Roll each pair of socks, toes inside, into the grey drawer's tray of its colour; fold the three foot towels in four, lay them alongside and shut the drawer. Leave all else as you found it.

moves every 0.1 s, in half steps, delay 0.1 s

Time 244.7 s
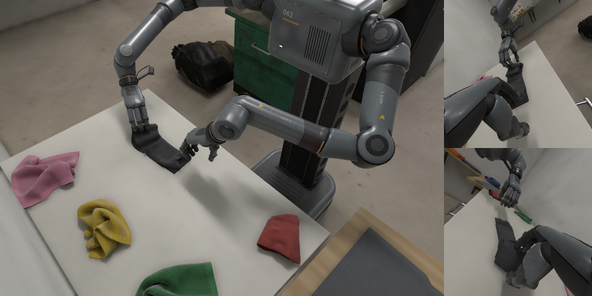C548 R427696459510594467529466411048t517515624i527580625m506580625r485578621e466626557 L483689415500600500587500451043t517483624i526424625m506423625r485423621e590650385

R501516499t500498500i500499500r500500499
R501508499r500501500
Rt500498500i500501500
hold
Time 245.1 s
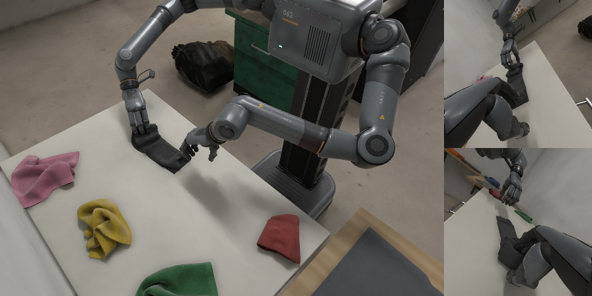C548 R427699459511594467528465411044t517517623i526577625m506578625r485577621e466627555 L483689415500600500587500451043t517483624i526424625m506423625r485423621e590650385

Rt500497500
hold
Rt500499500r500497500
R500504503496500499500t500504500i500497500m500499500r501494500
R500504503493500499500t500508499i500495499m500498499
R500504503492500497500t501511499i499493499m500497499
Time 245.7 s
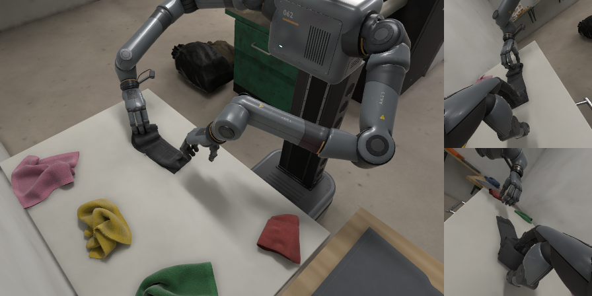C548 R427699459511593466528464411044t517518623i526578625m506578625r485576621e466628556 L483689415500600500587500451043t517483624i526424625m506423625r485423621e591650385

R499504501492500497500t500507500i500496500m500497500r500497500
R499502501489500497500t501508499i500495500m500496500
R501502501492500497500t500506499i500495500m500496500r500497500
R500502503492500497500t500506499i500494499m500495500r500496500e510522504
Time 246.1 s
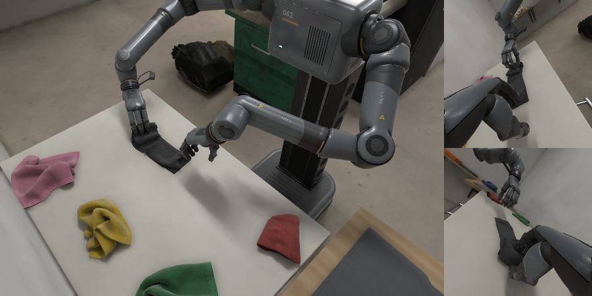C548 R427700459513591459527457414029t517528623i526572624m506575624r485571621e467631556 L483689415500600500587500451043t517483624i526424625m506423625r485423621e590650385

R500500503492500497500t500505499i500495499m500495500r500496500
R500502503492500497500t500504499i500496499m500496500r500496500e511526503
R499502501492500497500t500504499i500496499m500497499r500497500
R501504501492500497500i500497500m500497500r500497500
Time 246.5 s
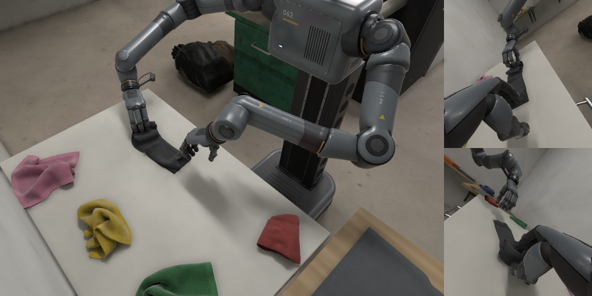C548 R427700460514588454526452417017t518534621i525566624m506569624r486567621e469635557 L483689415500600500587500451043t517483624i526424625m506423625r485423621e590650385

R499502501492500497500t500503500i500497500e511524500
R501502501492500497500m500498500r500498500
R501502501492500497500t500503500i500497500m500497500r500498500
Rt500504499i500496499r500497500
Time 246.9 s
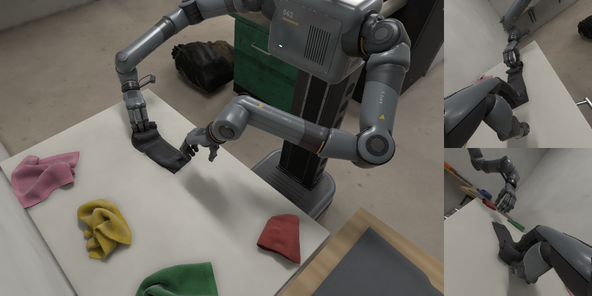C548 R427700460516584448525446420013t517536621i525564624m506567624r486564621e471640557 L483689415500600500587500451043t517483624i526424625m506423625r485423621e591650385

Rm500497499
R500500500t501504499i500496499m500497499r500497500
Ri500496499
hold
Rt500504499
hold
Ri500496499m500498500
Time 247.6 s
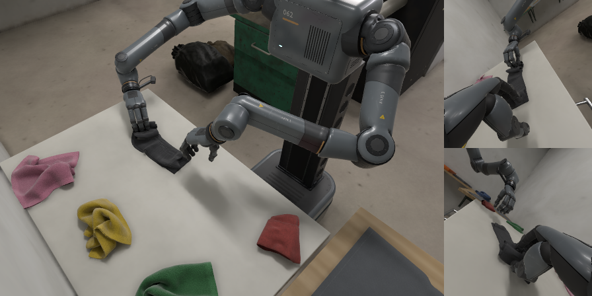C548 R427700460517583446525444421009t517537622i525562624m506563624r486560621e471641556 L483689415500600500587500451043t517483624i526424625m506423625r485423621e591650385

hold
Rt501504499r500499500
Rt501505499i500495499
Rm500498499
hold
Rm500497499r500499500
hold
R500496497507500501500
R503490494513498504500
R504482493518496507500t500506499i500495499
R506480489525494508500r500499500
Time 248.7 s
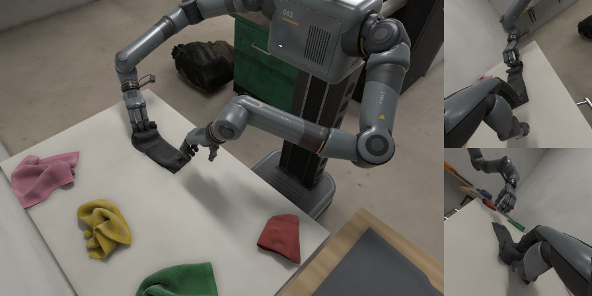C548 R427700460516585451526448419009t517537622i525562624m506563624r486559621e471639557 L483689415500600500587500451043t517483624i526424625m506423625r485423621e590650385

R506478486530494510500i500495499
R507478487531494511500t501507498i500494499m500497500r500498500
R508480486531492511500
R508482486528492511500i499494498m500496499
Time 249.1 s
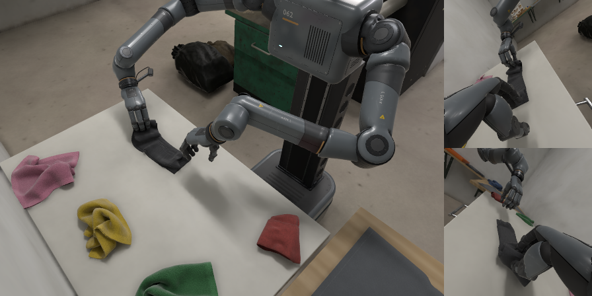C548 R429696458511595470533468411008t517538622i525561624m506562624r486558621e467630556 L483689415500600500587500451043t517483624i526424625m506423625r485423621e590650385

R508484483527492513500t501508498i499493498r500498499
R508486483527490513500
R510488482527488513500
R511488480527488513500t501509497m500497499r500499500
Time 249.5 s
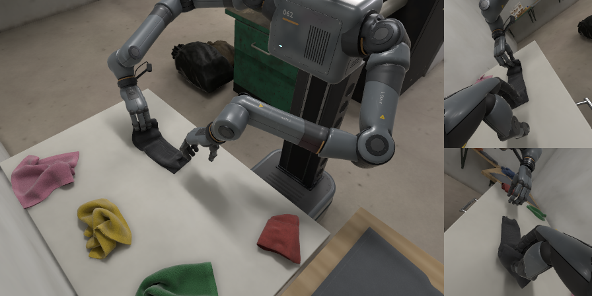C548 R430693455504600492540491409007t517537623i525560624m506561624r487556621e463624551 L483689415500600500587500451043t517483624i526424625m506423625r485423621e590650385

R513488479528488514500
R513490479528488514500
R513492479527486516500m500497499
R514494477525486514500
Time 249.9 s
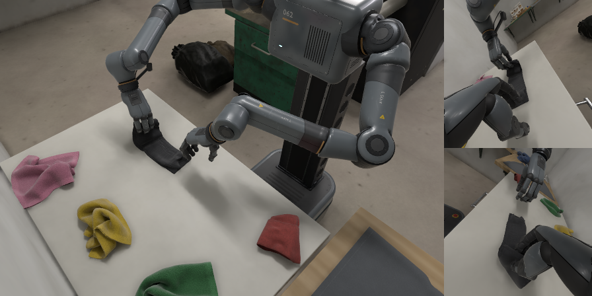C548 R432691452493599513548514413007t517537623i525560624m506561624r487555621e460623543 L483689415500600500587500451043t517483624i526424625m506423625r485423621e590650385

R514496477524486516500
R514498477524486516500
R517502477524486518500
R520506477525486520500
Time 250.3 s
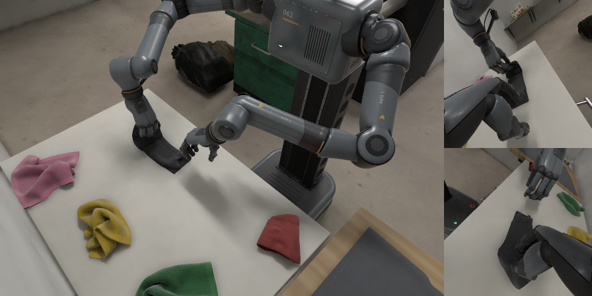C548 R435690448480593530554536423007t517537623i525560624m506560624r487555621e458624533 L483689415500600500587500451043t517483624i526424625m506423625r485423621e590650385

R521512476525484520500
R523514475525484520500
R523516475524484521500
R523518475523484523500
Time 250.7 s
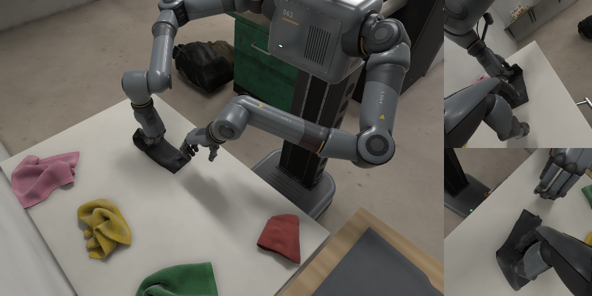C548 R438691443463582543554557438007t517537623i525560624m506560624r487555621e458625521 L483689415500600500587500451043t517483624i526424625m506423625r485423621e590650385

R521518476518484521500
R520518480517486520500e507502450
R516516484516490516500e508504458
R513512487511492511500e508506472
